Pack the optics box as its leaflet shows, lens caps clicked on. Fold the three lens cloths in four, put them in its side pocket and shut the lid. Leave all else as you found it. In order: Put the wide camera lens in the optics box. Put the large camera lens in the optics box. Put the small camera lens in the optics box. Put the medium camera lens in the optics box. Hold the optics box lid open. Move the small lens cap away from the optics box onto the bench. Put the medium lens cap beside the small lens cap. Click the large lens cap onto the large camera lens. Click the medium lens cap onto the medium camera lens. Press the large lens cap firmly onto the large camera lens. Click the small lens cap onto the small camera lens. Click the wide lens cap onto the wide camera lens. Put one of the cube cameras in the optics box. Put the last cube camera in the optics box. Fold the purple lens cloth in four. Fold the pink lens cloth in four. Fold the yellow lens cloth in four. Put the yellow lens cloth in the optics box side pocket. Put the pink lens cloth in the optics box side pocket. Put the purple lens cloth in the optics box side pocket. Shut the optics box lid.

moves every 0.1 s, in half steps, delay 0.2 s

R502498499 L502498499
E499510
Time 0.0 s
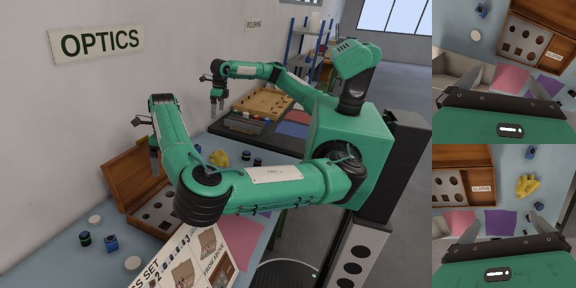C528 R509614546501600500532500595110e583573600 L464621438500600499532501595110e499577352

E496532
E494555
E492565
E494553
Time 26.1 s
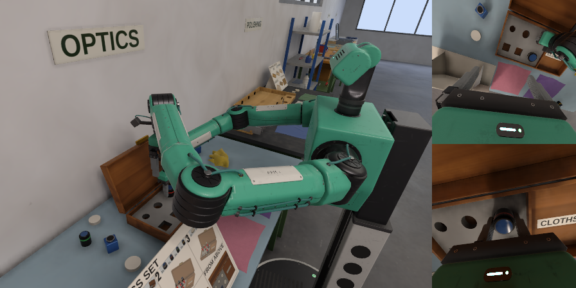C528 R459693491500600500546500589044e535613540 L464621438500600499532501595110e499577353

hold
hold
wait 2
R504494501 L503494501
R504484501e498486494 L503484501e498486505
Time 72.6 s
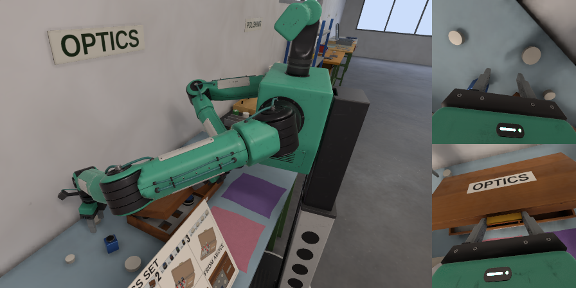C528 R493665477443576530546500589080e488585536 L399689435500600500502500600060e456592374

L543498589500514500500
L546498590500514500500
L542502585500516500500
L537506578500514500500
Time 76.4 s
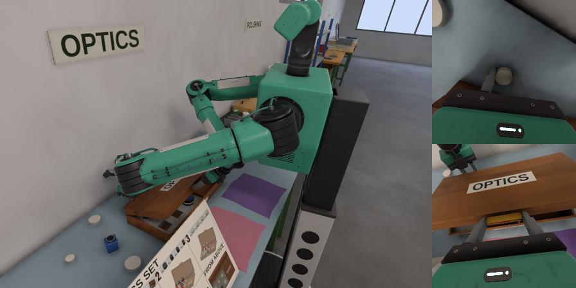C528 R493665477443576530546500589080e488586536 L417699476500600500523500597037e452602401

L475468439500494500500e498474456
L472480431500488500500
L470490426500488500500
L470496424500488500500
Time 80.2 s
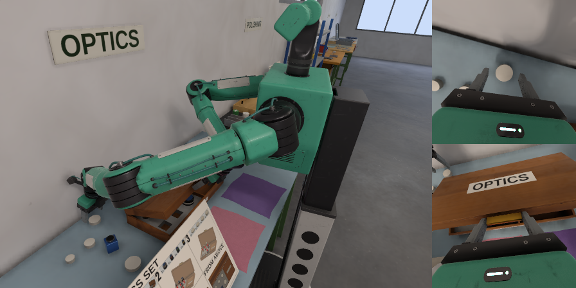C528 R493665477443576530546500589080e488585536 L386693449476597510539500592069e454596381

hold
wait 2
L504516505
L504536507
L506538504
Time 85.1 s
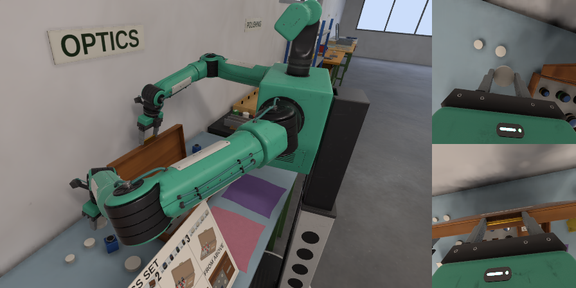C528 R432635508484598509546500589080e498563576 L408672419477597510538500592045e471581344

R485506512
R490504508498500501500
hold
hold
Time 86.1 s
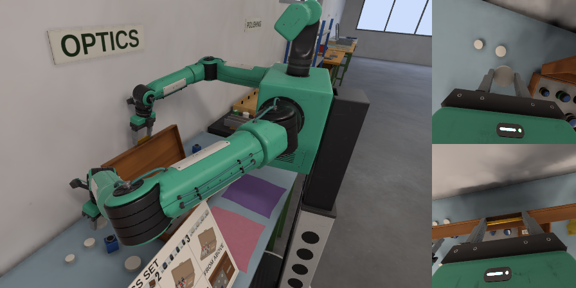C528 R426637512488599507546500589080e497566574 L408672419477597510538500592045e471581344

hold
hold
hold
R515476506
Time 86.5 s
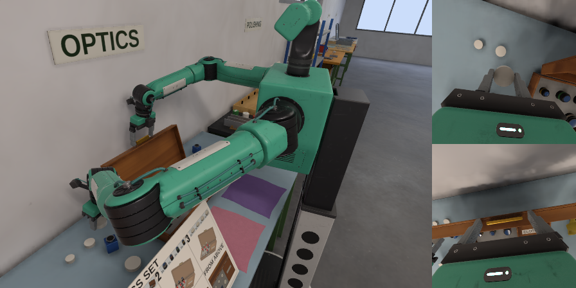C528 R426637512488599507546500589105e497566574 L408672419477597510538500592045e471581344

R528454514498500501493
R543458526497500499500 L504496501
R555474538498500494493 L510496503
R565486548495500491500 L528496514
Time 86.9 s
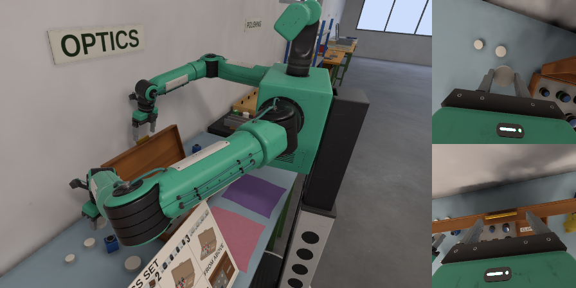C528 R429631514488599506546500589098e499564577 L408672419477597510538499592045e471581344

R571494554495500491493 L548494524e497496503
R574498555495500491500 L559494531
R574498555497500491493 L562494532
R570500556497500491500 L558494533
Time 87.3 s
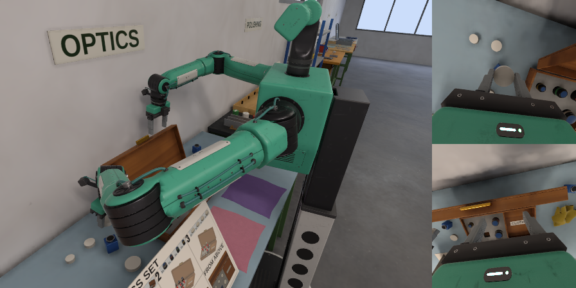C528 R443629524493600503546500589084e508562590 L415671422477597510538500592045e471580343

R562504559496500493500 L553496539
R554510566498500494500 L552498552
R546514573 L549498563
R539518577 L543500570
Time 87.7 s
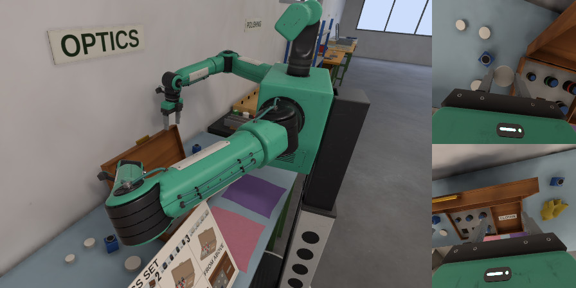C528 R458630537499600500546501589077e520563603 L427671431476597510538499592045e471581344

R536520581 L542500572
R534520579e561506536 L542500574e464516561
R533520578500500500500e560502532 L542500574
R531522578 L540500575
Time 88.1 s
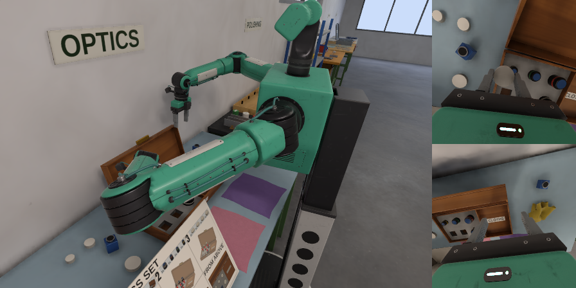C528 R466634554500600500546500589077e534565613 L436671446476597510538500592045e465585353

R532522580 L540500575
R534520579 L542502574
R532522576 L542502572
R531526572 L540500575
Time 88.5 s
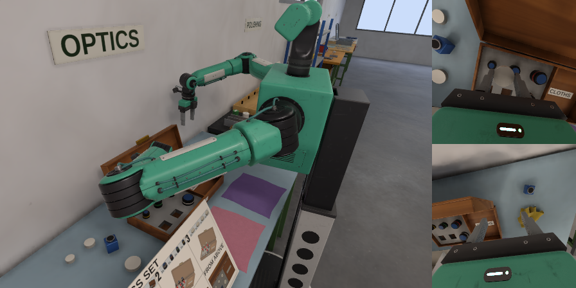C528 R472639572500600500546500589077e548566620 L445671463476597510538500593045e458589367

R528530564500500500497 L540500573
R522540552500506500500 L536502568
R518548540502510499500e514508504 L531504561
R515556531502512499500 L523508547
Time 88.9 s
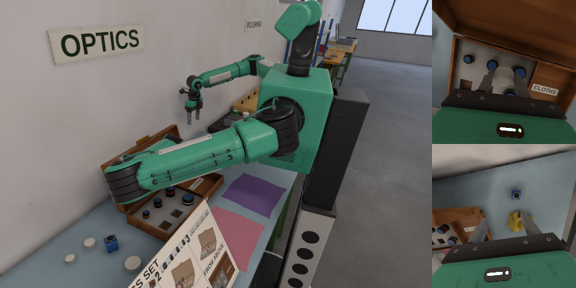C528 R479646587500600499547501588074e561569624 L453672480476597510538500592045e453594383

R512560523501514502497 L515510533
R512560521501512502500 L508506516
R512560521500512500497
R513562521500512500500 L501498497
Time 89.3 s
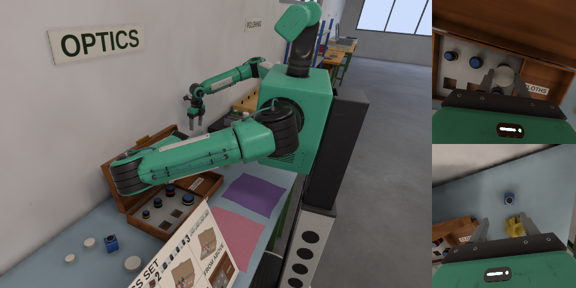C528 R481659594500600500555500583071e564572625 L458674490476597510538500592045e451598395

R511558520500512500500
R508534512
hold
R501498497 L503498497498500501500
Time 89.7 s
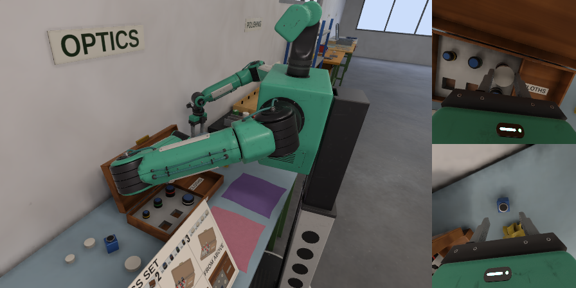C528 R484672599500600500562500578068e564577625 L458674490476597510538499592045e451599396

hold
hold
hold
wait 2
R500496494 L501500496
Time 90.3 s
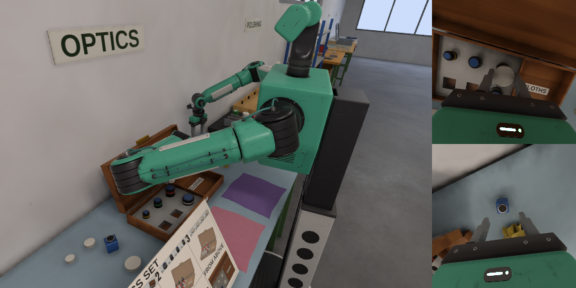C528 R484673600500600500562500578068e565578625 L458674490476597509538500592045e451599397

hold
hold
hold
R501498496 L499530498
L497556499
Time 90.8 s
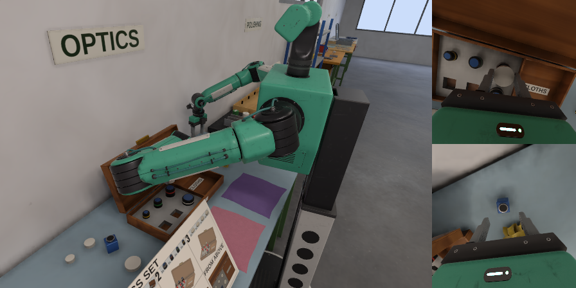C528 R484673599500600500562500578068e564578624 L458674490476597509538500592045e451599396

L499550498
L501530497
L501518497
R502496499 L501510497
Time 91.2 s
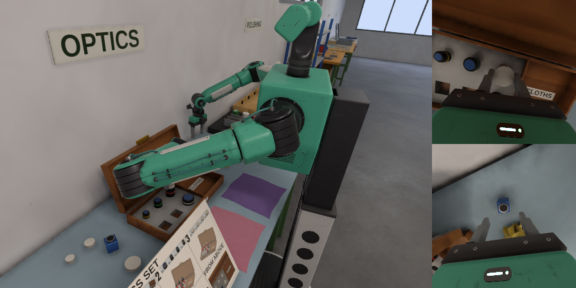C528 R484673599500600500562500578068e564578624 L457683490476597509538500592045e453603397

L501512497
R499498498 L501514496500500500500
L501512496
hold
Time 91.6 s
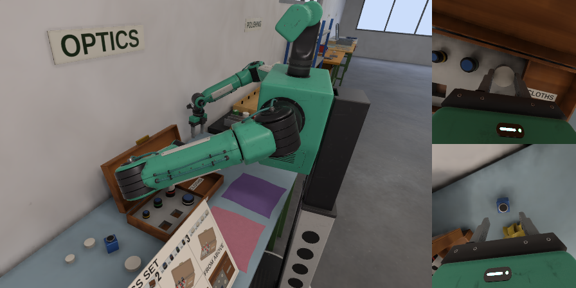C528 R484672599500600500562500578068e564578624 L457685490476597510538500592045e453604398

hold
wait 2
L501502497
L501494497
L501486497
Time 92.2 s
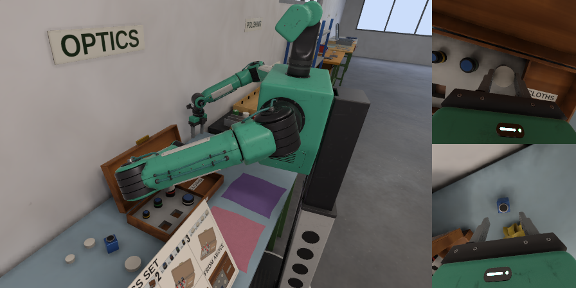C528 R484673599500600500562500578068e564578624 L457686490476597510538500592045e453604397

L501480497
L501486497
L501494497
hold
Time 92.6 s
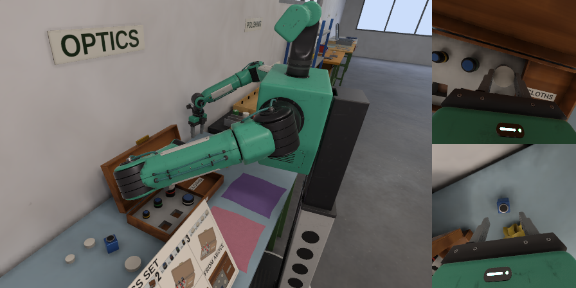C528 R483673599500600500562500578068e564578624 L457684490476597510538500592045e453603397

hold
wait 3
L504504499
L504510499
L502508499
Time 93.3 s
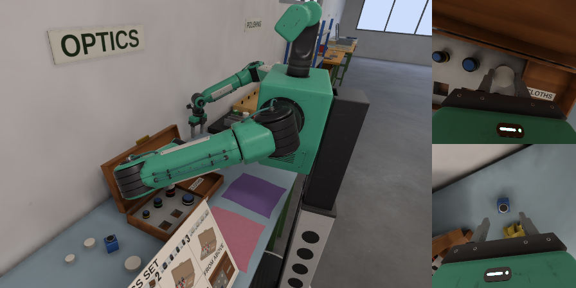C528 R484673599500600500562500578068e564578624 L457683490476597510538500592045e453603397

L501504497499500503500
L501504497
L501504497499500504500
L501502497498500507500
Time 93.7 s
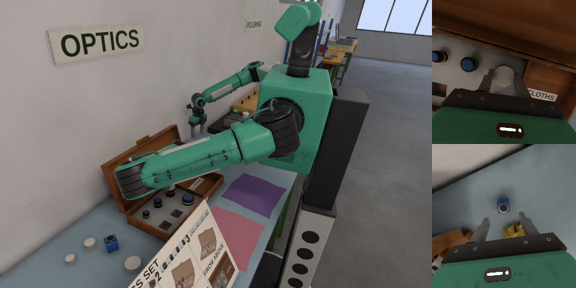C528 R483673599500600500562500578068e564578624 L458685490475596509538501592045e453604398

L501502497497500510500
L502502499497500510500
L502504499497500510500
hold
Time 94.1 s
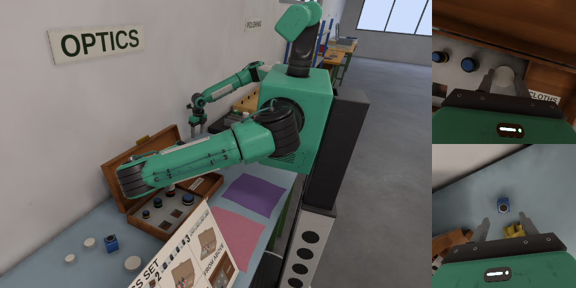C528 R484672599500600500562500578068e564578624 L458685490470595508538505592045e453605400

hold
hold
hold
hold
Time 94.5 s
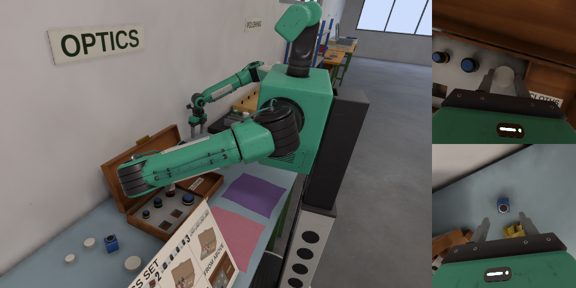C528 R483673599500600500562500578068e564578624 L458686490467594506538507592045e453605401

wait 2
L501504497
L501506497
L501510497
L501512497
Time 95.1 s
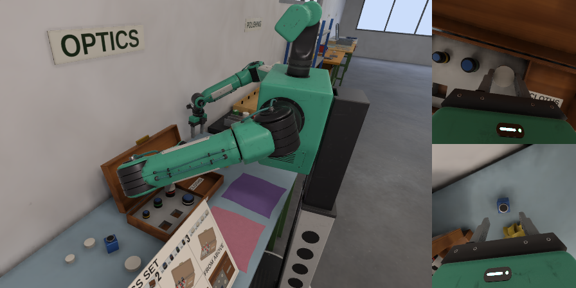C528 R484673599500600500562500578068e564578624 L458686490467594507538507592045e453605401

hold
hold
hold
hold
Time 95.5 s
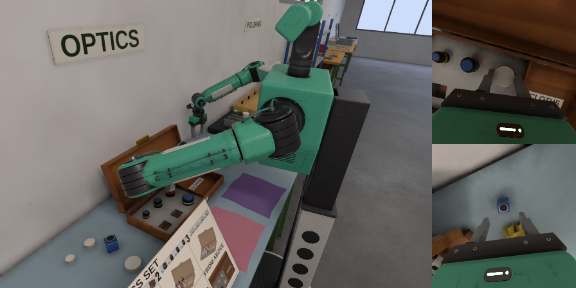C528 R484673599500600500562500578068e564578624 L458686490466594507538507592045e453605401

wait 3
L501514497
L501518497
L501520497
L501524497
hold
L501520497499500498490
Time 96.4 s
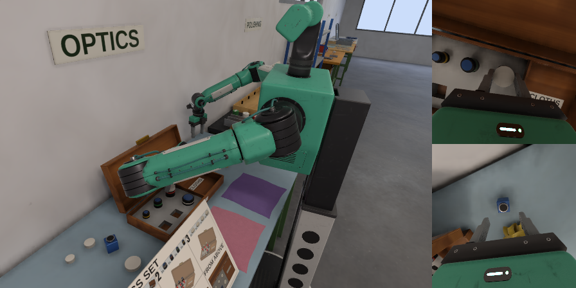C528 R484672599500600500562500578068e564578624 L458687490466594507538507592045e453606402

L501516497499500498490
L501516497499500498490
hold
L501514497
hold
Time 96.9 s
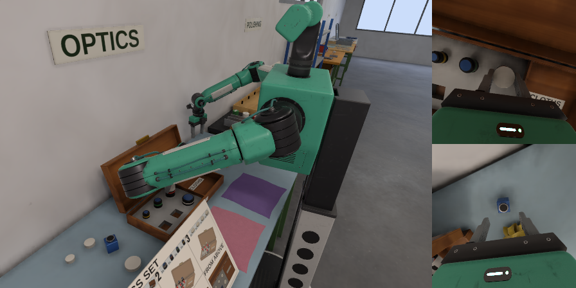C528 R484672599500600500562500578068e564578624 L458688490466594507538507592045e454606402

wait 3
L501506497
L501496497
L501486497
L501478497
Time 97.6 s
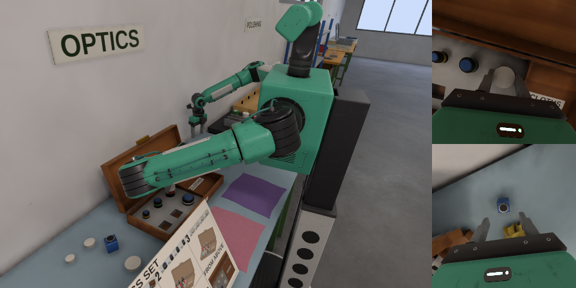C528 R484673599500600500562500578068e564578624 L458688490467594506538507592045e453606402

L503482497
hold
hold
hold
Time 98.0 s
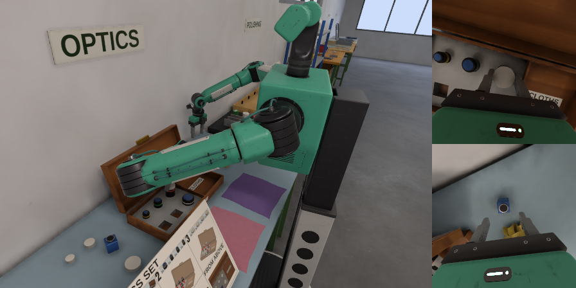C528 R484672599500600500562500578068e564578624 L458685490467594506538507592045e453605401

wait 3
L501504497
L501510497
L501512497
L502510499
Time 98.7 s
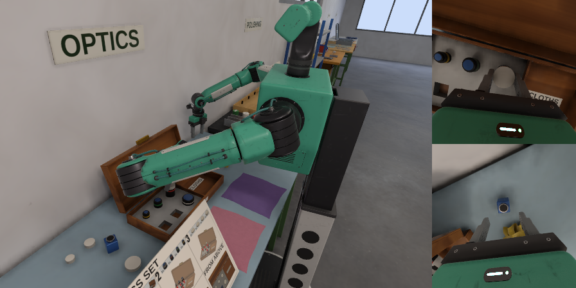C528 R484672599500600500562500578068e564578624 L458685490467594506538507592045e453605401

hold
L503500497500500500515
hold
hold
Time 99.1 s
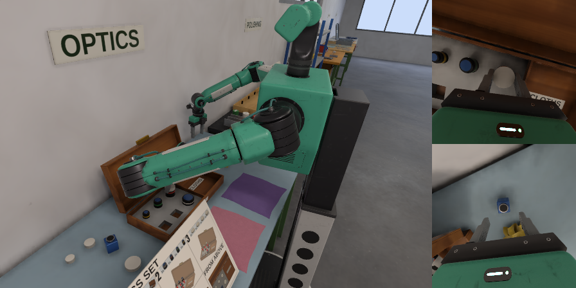C528 R483673599500600500562500578068e564578624 L458688490467594506538507592045e453606402

hold
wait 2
L501474491
L500450481
L493452468500496494500
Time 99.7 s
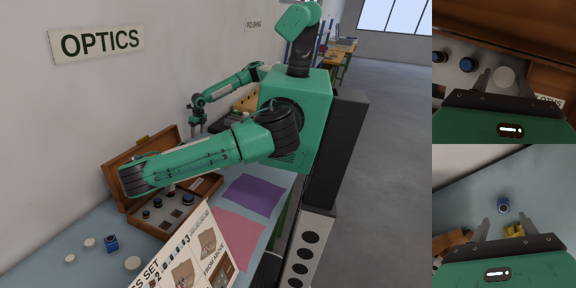C528 R483673599500600500562500578068e564578624 L458688490467594506538507592060e453606402

L489464455501492485500
L483474444500492481500
L477480440500490481500
L477486438500490483500
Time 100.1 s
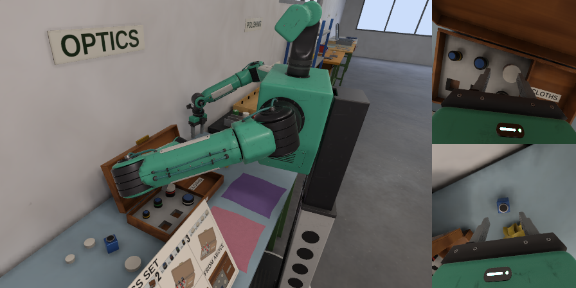C528 R484673599500600500562500578068e564578624 L456679484472596505535505593060e452600394

L476488436500492483500
L470490432500492487500
L465494428499490492500
L461496424498490494500e519476443
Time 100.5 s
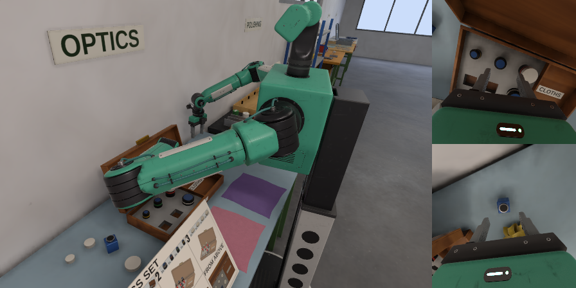C528 R483673599500600500562500578068e564578624 L451675470486599504529500596060e454595379

L461498423498490494500e521478444
L461500423498490494500e522480446
L463500422498492494500
L461498424498492494500
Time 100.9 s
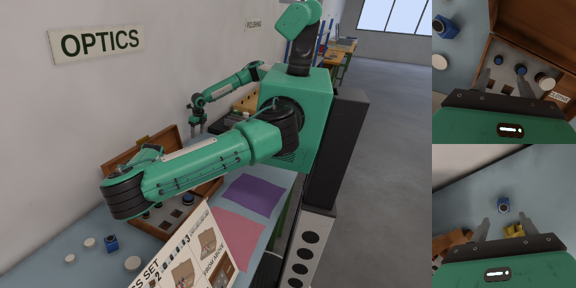C528 R483672599500600500562500578068e564577624 L443674454491600502522500598060e459590365

L461498424500490494500
L461498424501490496500
L461500424499492496500
L455502431498492494500
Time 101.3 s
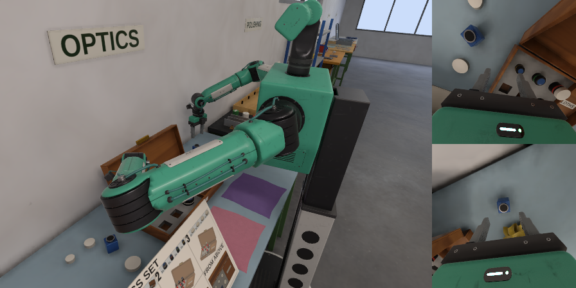C528 R483673599500600500562500578068e564578624 L434675437496600501515500599060e464587354

L450504441498490494500
L440508459499490496500
L429514478500492500500
L422518493500492500500
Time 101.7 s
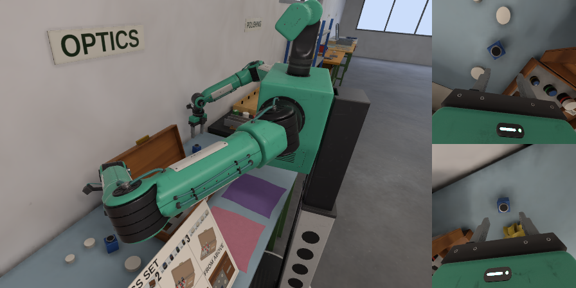C528 R484672599500600500562500578068e564577624 L424675422500600500508500600060e468585348

L419520498500490500500e466512554
L425522503499490503500
L434526504499492503500
L453534504
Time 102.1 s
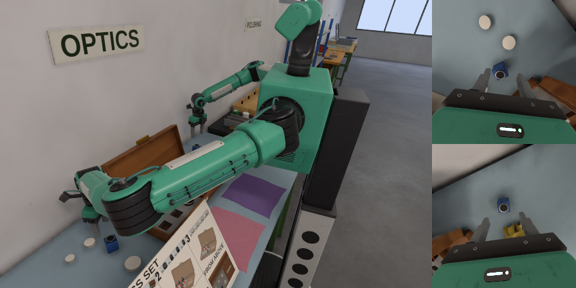C528 R483672599500600500562500578068e564578624 L407679419501600500501500600060e464587355

L471540502
L484546501
L492546503
L498528501
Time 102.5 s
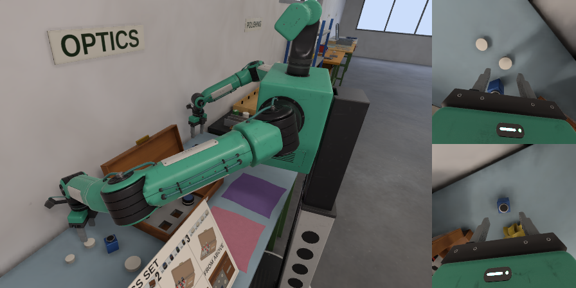C528 R483673599500600500562500578068e564577624 L395687420501600500498500600060e459592365

hold
hold
hold
hold
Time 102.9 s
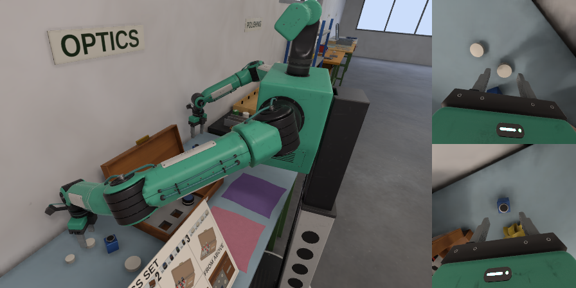C528 R483673599500600500562500578068e564577624 L394694420500600500498500600060e459596368

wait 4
L503498501
hold
hold
hold
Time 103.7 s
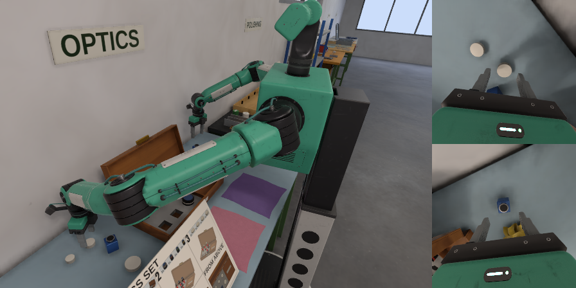C528 R483672599500600500562500578068e564577624 L394694420500600500498500600060e459596368

L502518499
L502536499
L503536501
L501528502
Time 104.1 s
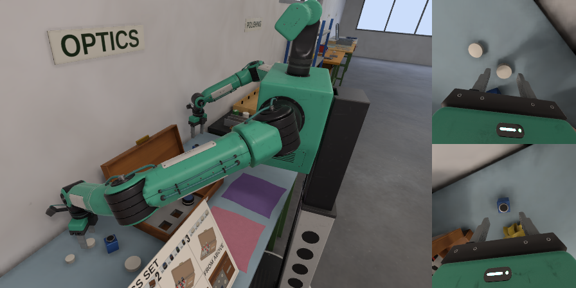C528 R484672599500600500562500578068e564577624 L394697420500600500498500600060e459597369

L501514497
hold
hold
hold
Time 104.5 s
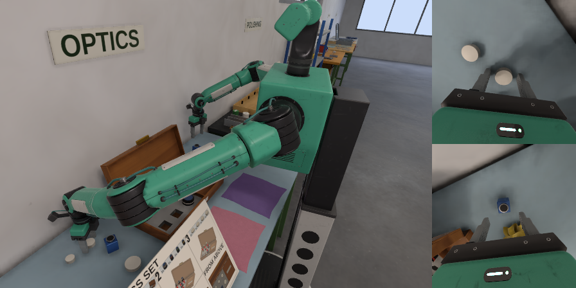C528 R483673599500600500562500578068e564577624 L394702420500600500498500600060e459600372

L502498499500500500460
L502498499500498500460
L503498501500500500460
L502498499500500500490
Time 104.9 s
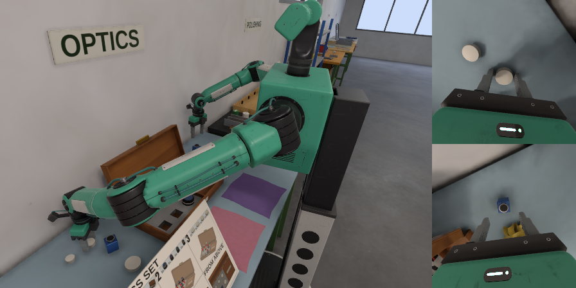C528 R483672599500600500562500578068e564577624 L394702420500600500498500600038e459600372

L502498499500500500490
L502498499500500500490
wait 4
L502470499
L504442499
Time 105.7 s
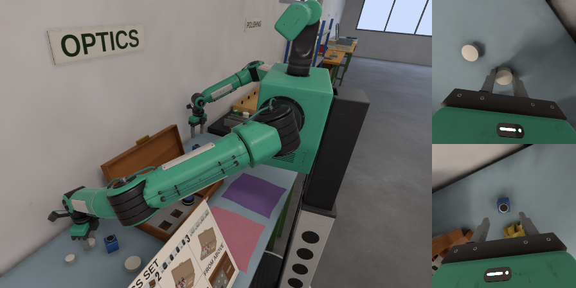C528 R483672599500600500562500578068e564577624 L394702420500600499497501600037e459600372

L507434496
L513438495
L521444495
L532452495
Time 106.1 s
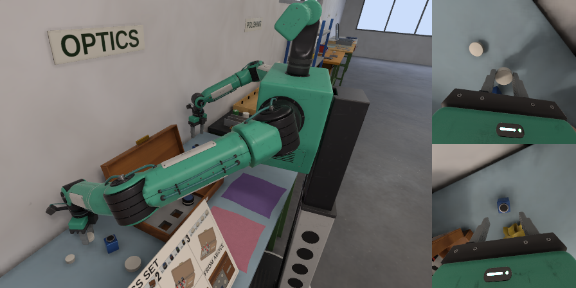C528 R483672599500600500562500578068e564577624 L394692420500600499497501600037e459595367

L546462497502504499500
L560470496502508499500
L573478496500510500500
L582482497500508500500
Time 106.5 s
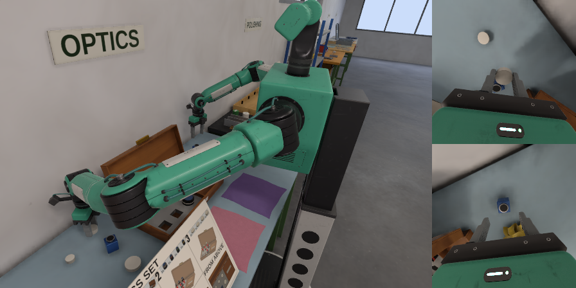C528 R483673599500600500562500578068e564577624 L401682420500600500499500600037e462589359

L580486506500508500500e517488471
L576490518499508498500e509490484
L565492537499508498500e496498506
L557496555499506498500
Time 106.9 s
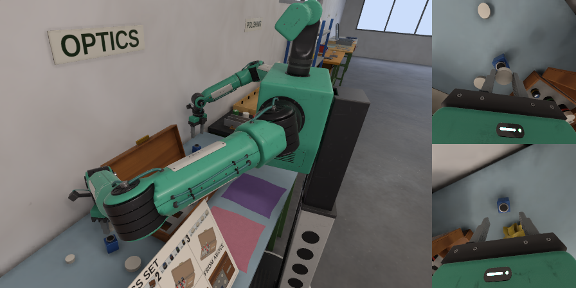C528 R484672599500600500562500578068e564578624 L418678420499600500505500600037e467586350

L547496570500506500500
L544498578500506500500
L544498580500506500500
L545498582500506500500
